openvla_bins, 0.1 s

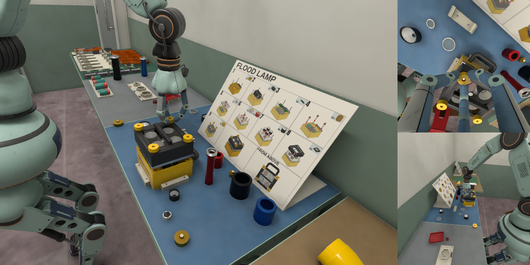R -85 -45 661, -5 84 54, 58 47 -67, 18, tips 0 -17 146, 15 8 146, -14 9 146. Base. Camera 459, 5 -84 -53

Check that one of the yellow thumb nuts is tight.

128 128 129 128 131 130 28 128 128 128 128 128 128 128 128 128 128 128 128
